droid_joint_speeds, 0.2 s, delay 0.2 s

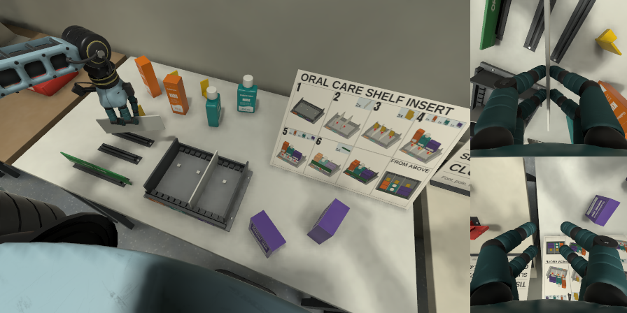R joints 120 89 -101 129 103 -104 -48, 342 -333 1156, 0 0 -100, 0 100 0, 30, tips 19 -23 131, 19 23 131, -19 23 131, -19 -23 131. L joints 99 87 -110 98 -92 79 38, 415 477 1001, 1 1 -100, 90 44 1, 0, tips 19 7 131, 19 -8 132, -19 -8 131, -19 8 131. Torso joints 796. Base. Head 22 57. Camera 117 26 1483, 51 20 -84, 37 -93 0

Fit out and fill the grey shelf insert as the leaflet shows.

[0.00, 0.00, 0.00, 0.00, 0.00, 0.00, 0.00, 0.73, 0.000, 0.000, 0.000, 0.000, 0.000, 0.000, 0.000, 0.000, 0.000, 0.000, 0.000, 0.000, -0.12, -0.07, 0.05, 0.56, -0.06, -0.03, 1.82, 1.00, 0.000, 0.006, 0.004, 0.000, -0.006, 0.001, 0.000, -0.003, 0.006, 0.000, 0.000, 0.000, 0.000, 0.000, 0.000, 0.00, 0.00, 0.00]
